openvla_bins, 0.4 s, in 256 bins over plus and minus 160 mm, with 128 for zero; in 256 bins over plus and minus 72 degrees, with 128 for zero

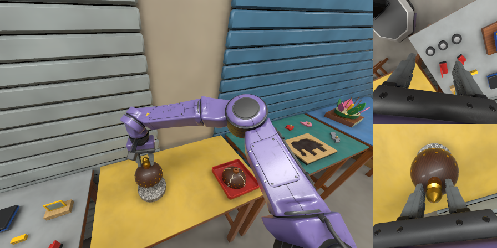R -169 157 598, 0 81 58, -99 9 -13, 40. L -446 360 230, 0 81 58, -96 -16 23, 70. Base. Head -29 36. Camera 1482, 0 -81 -58

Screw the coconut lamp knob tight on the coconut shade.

128 128 128 127 127 127 45 128 128 128 128 128 128 190 128 128 128 128 128
